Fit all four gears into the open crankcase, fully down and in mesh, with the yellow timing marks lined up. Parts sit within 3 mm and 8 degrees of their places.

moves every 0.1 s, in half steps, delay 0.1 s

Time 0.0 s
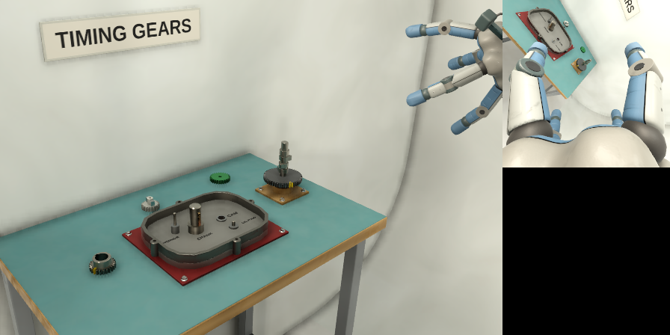C525 R580553466438553558561486578161t500407658i593500658m500593658r407500658e620529365

hold
B504500502
B514500506
B526500513
B538501520
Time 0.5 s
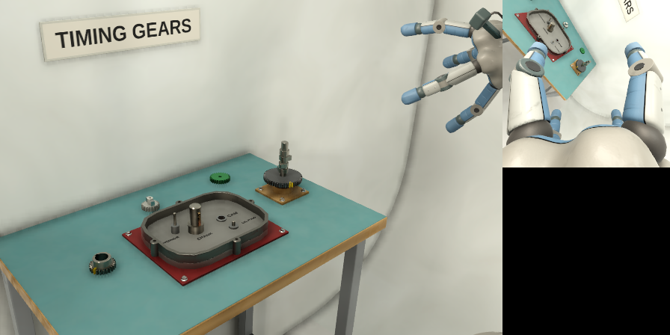C525 R576553469437553557560486579161t500407658i593500658m500593658r407500658e619529367

B548501525
B556501526
B560501527
R498500502 B560502529
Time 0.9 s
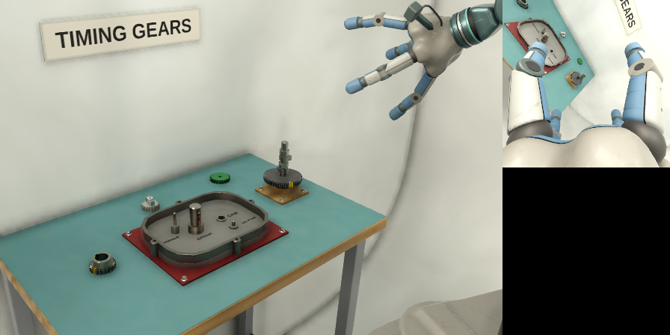C525 R553553485433553552554486583161t500407658i593500658m500593658r407500658e604529385

B558502528
B554501524
B546501519
B535501517
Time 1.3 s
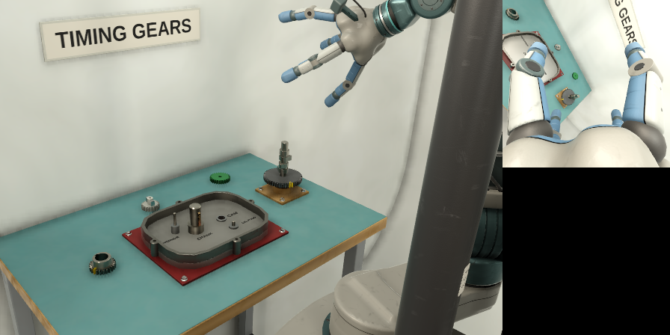C525 R525553501429553546547486587161t500407658i593500658m500593658r407500658e585529406

B523501511
B511500504
hold
hold
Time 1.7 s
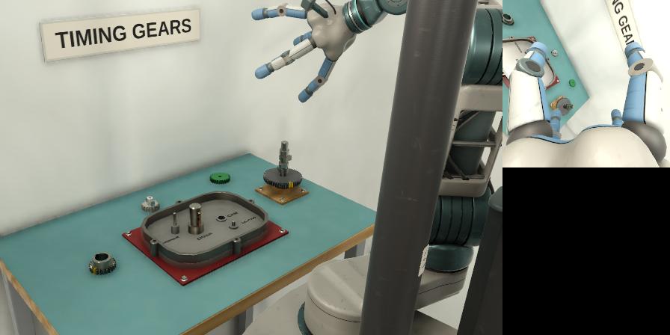C525 R515553505428553544544486589161t500407658i593500658m500593658r407500658e575529414

hold
hold
hold
hold
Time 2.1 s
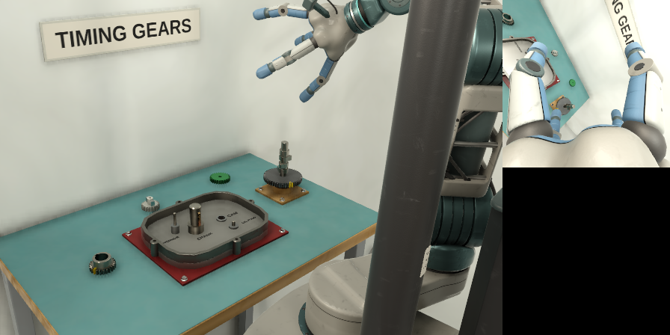C525 R516553505428553544544486589161t500407658i593500658m500593658r407500658e576529414

Ri501500499r499500499
Ri508500496r492500496
Ri518500491r482500491
Ri526500484r474500484
Ri520500487r480500487
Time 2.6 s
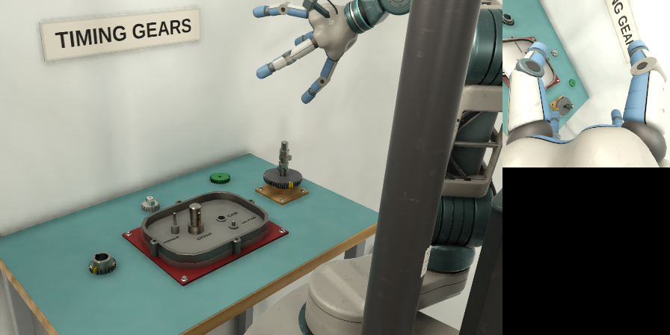C525 R516553505428553544544486589161t500407658i600500654m500593658r399500654e576529414

Ri514500490r486500490
Ri508500493r492500493
hold
Ri502500498r498500498
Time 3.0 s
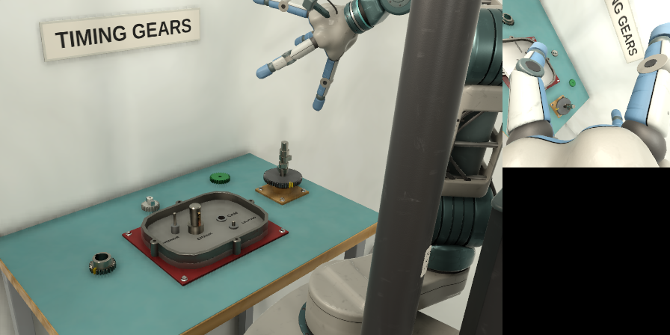C525 R515553505428553544544486589161t500407658i622500640m500593658r378500640e576529414

R499502502501500498500t500509500m500491500
R495510509505498493500t500512500m500488500
R488524517507494486500t500511500m500489500
R478542531513488477500t500511499m500490499
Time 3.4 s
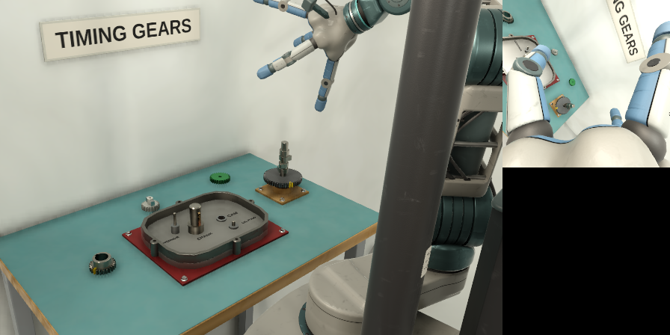C525 R515554506429554545543484589153t500415658i624500638m500586658r376500638e575529414

R470558542516484467500t500511500m500489500
R465568551519480460500t500511500m500489500
R464574553517476457500t500512500m500489500
R463574555516474457500t500511500m500489500
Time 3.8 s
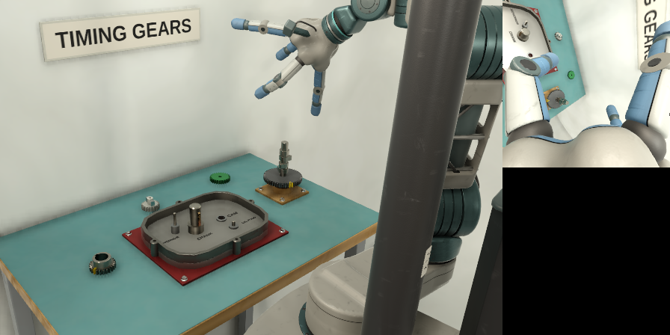C525 R510566514436564543527466590126t500428658i624500638m500573658r376500638e573529422

R463574555514472456500t500511500m500489500
R463576555513470458500t500512500m500489500
R463576555510468459500t500512500m500489500
R463574555508468460500t500512499m500488500
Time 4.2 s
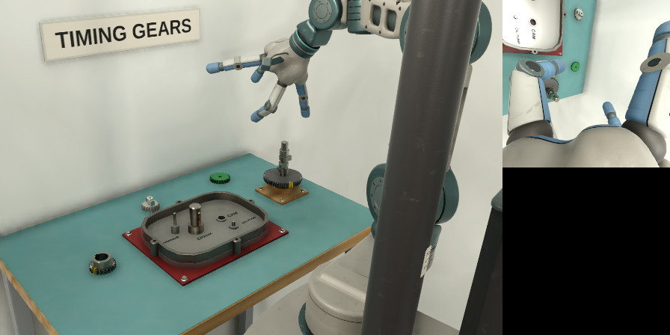C525 R502582525450578538495454588099t500443658i624500638m500561658r376500638e566528438

R463574555505466462500t500512488m500488499
R463576555503462463500t500512479m500488490
R463576555501462462500t500509480m500488481
R463576555498460465500t500504488m500488475
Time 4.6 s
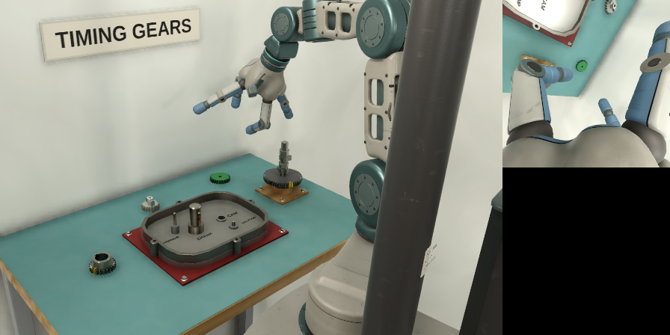C525 R495599537464589529459457580068t500460646i624500638m500546656r376500638e553530456

R463576555495460466500t500503492m500495488
R465580557494458468500t500502495m500496489e424554594
R463582555491458471500t500502497i499500501m500499501r501500501
R463584555490458473500t500500499i501500500m500499496r499500500
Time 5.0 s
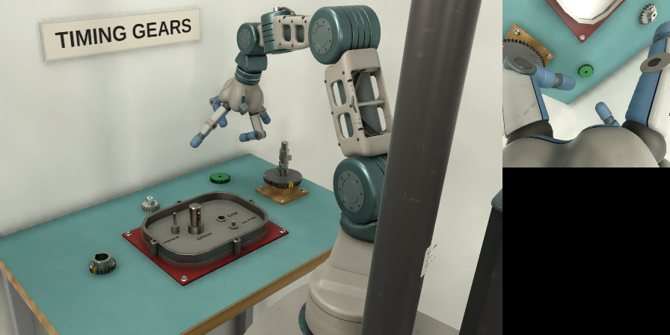C525 R488616548481597517427474564052t500465632i624500638m500536635r376500638e536538476

R464582553490458475500m500500496
R465578549488462479500
R473568541489468483500m500500498
R482550526493480489500
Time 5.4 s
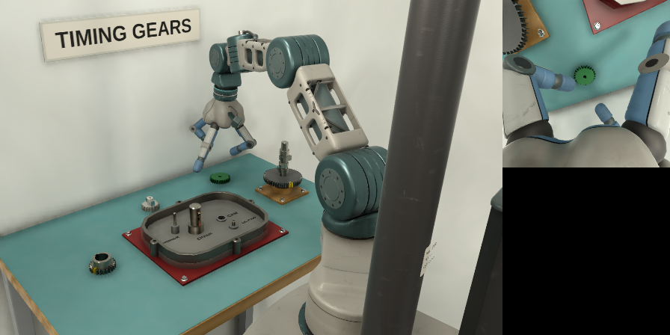C525 R481633559495600504408494539050t500465631i625500638m500535631r375500638e519555494

R491530514498490495500
hold
hold
hold
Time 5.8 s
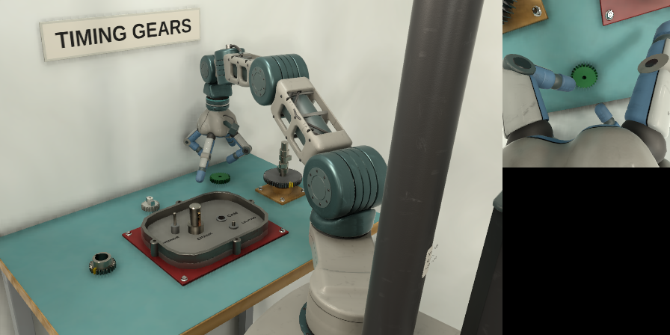C525 R479640562499600500404499529050t500465631i625500637m500534630r375500637e513564499

hold
hold
Rm500502500
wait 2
R500504500
R503510499
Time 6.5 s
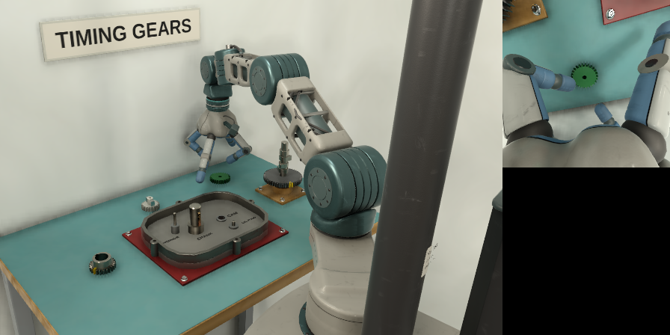C525 R479640562499600501404499529049t500465631i625500637m500534630r375500637e513564499

R506518494497504497500m500502500
R510524491
R509530493499502497500m500499500
R505532498501502498500m500499500
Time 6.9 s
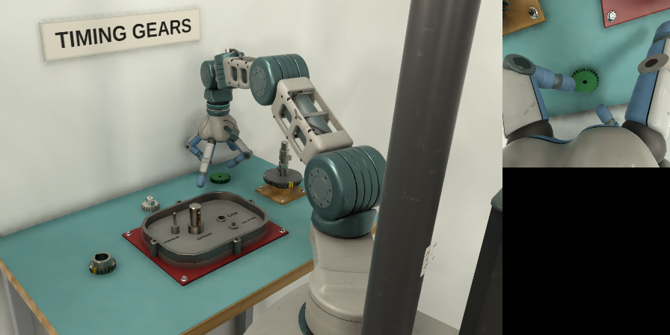C525 R480644561500600499405500530052t500465631i625500637m500536630r375500637e513564499

R502532501
R500530500
R503524499
R500516500
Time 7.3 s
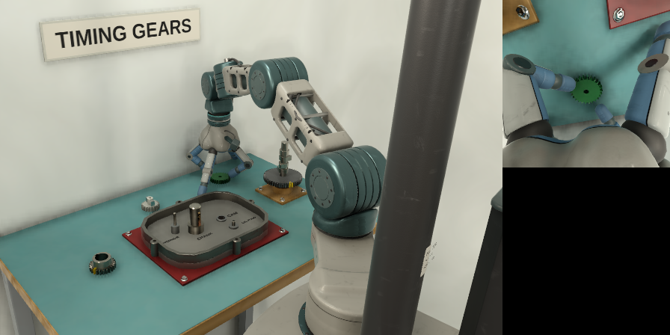C525 R480651561501600500405501531051t500465631i625500637m500535630r375500637e513566500

hold
R498504499i499500501r501500501
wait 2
Rt500502499m500497499
Rt500503498i496500504m500495497r504500503
Ri494500505r506500505
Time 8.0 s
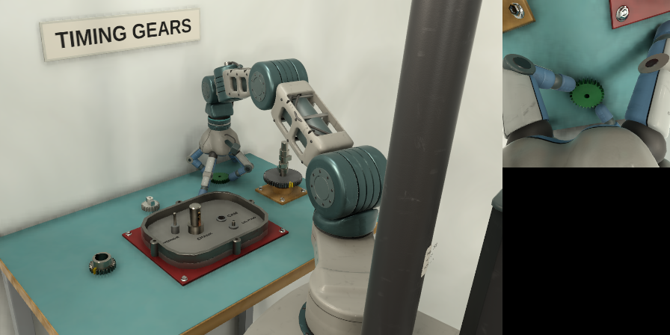C525 R480652561501600500405501531050t500466630i625500637m500535630r375500637e513567500

Ri493500506r506500506
Rt500503497m500497497r507500506
hold
Rt500503498i493500506m500497498
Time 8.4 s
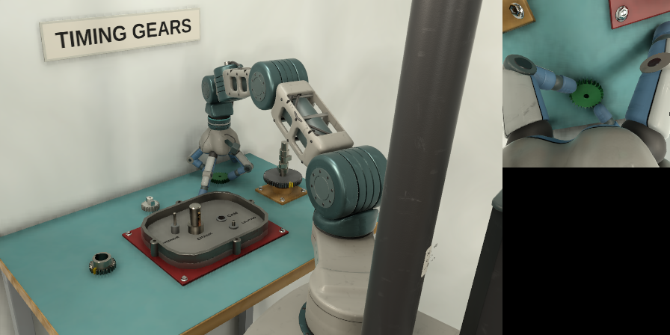C525 R480652561501600500405501531044t500468628i624500638m500531627r376500639e513566500

R500500500
R500490500r507500506
R501468498500502500500m500497499
R500442494500504500500i493500505r507500505e508480488
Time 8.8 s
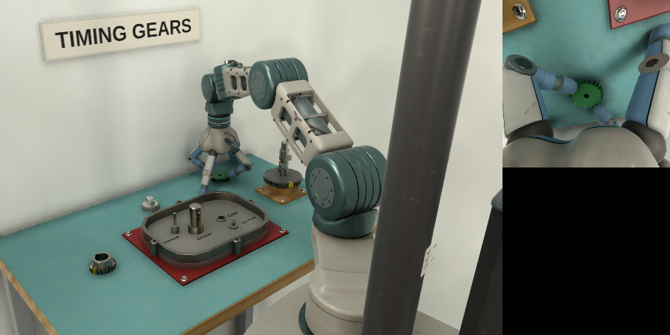C525 R480651560501600500405501531044t500469628i619500642m500531627r381500642e513566500

R502422482500510500500t500502499i493500505r507500505
R505410468500520500500i493500505r507500505
R507410451500530500500i494500504m500497498r506500504
R510416436500540500500t500501499i495500503r505500503
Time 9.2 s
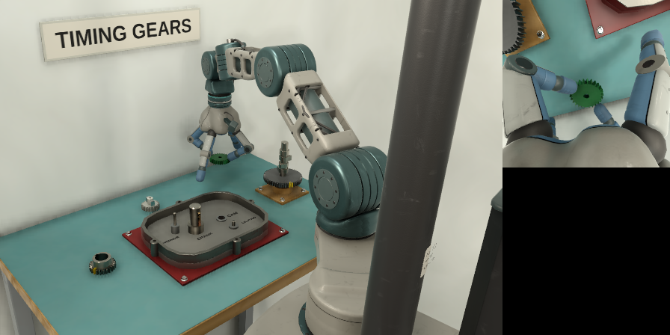C525 R481634556501600500409501541044t500469628i612500648m500531628r389500648e515558495

R513430422498550499500i498500502r502500501
R515444410498556499500
R515460404498560499500i501500499m500498499r498500499
R516474402500562500500i502500498
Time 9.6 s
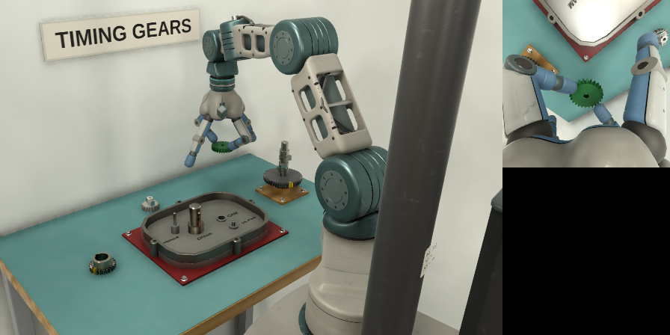C525 R484620538501600501430500571044t500468628i609500650m500531627r392500650e522543482

R516490402498562499500
R516504402497562501500i501500499
R516516402497562501500r499500500e544474443
R516526402498562499500e542480449
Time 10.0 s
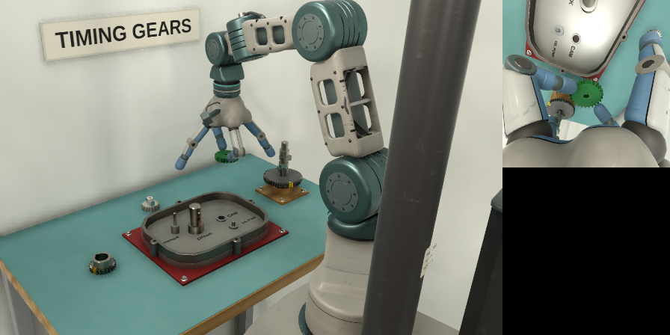C525 R487619518500600501469499595044t500469628i611500648m500531628r390500649e531534467

R517540406498558499500
R515556412499554502500i501500500r497500497
R511566427499546502500r495500496
R510568448498532499500r496500497
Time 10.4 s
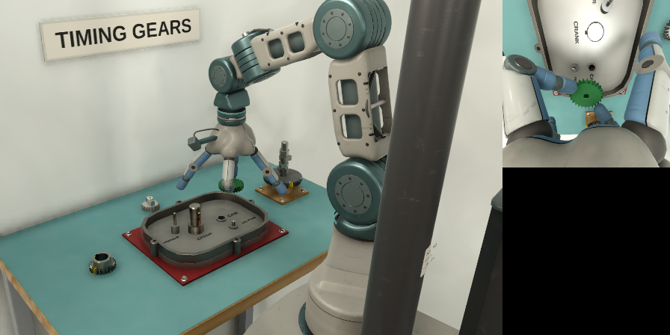C525 R490629498500600501511499599044t500469628i611500648m500531628r388500648e538530457

R504558470498518499500r502500501
R501542485
R501522496499502502500i501500499r502500501
R500508500r501500501
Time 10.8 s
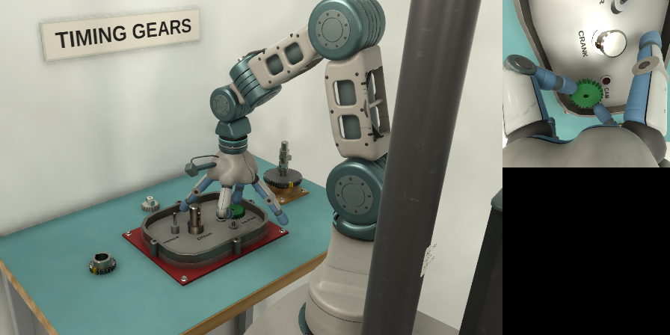C525 R491640492501600500523500597044t500469628i612500648m500531628r388500648e536530457

hold
R500500500i499500500
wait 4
R502502501i501500500r499500499
R503506499498500499500
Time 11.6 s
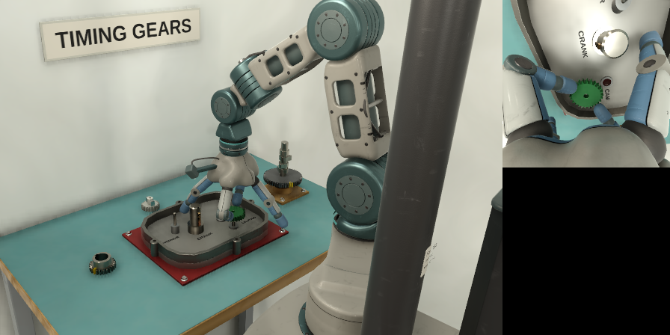C525 R491640493500600500523500597044t500469628i611500648m500531628r388500648e536531457

R503510499i502500499
R502508501498500499500t500501500r499500499
R501506498i502500499r498500499
R500506500i502500499
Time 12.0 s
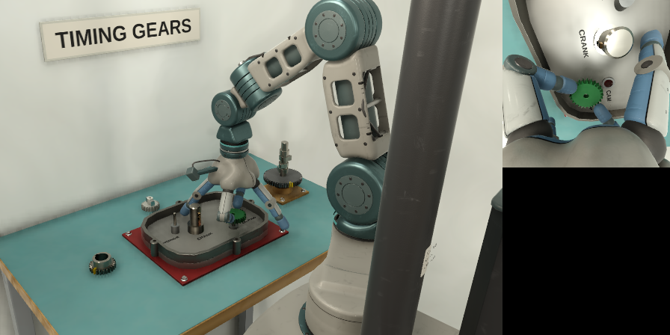C525 R492642493501600499523501597044t500469628i613500647m500531628r387500647e535531458

R500510500r498500499
R500510500t500501499i503500497m500499499r497500498
R500510500i504500496r496500496
R500508500
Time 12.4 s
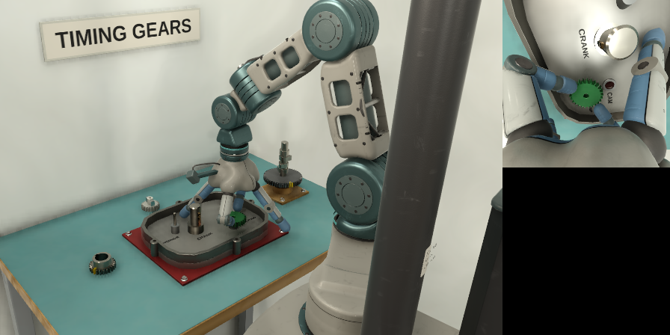C525 R492644492501600499523501597044t500468628i615500646m500531628r385500646e534531459

R500508500i499500501
R500510500
R500510500
hold
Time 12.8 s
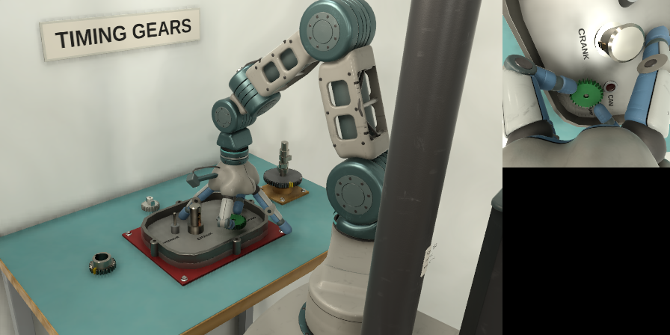C525 R492646492500600499523501597044t500469628i617500644m500531627r381500643e533532460

Ri498500501
hold
hold
R501500498
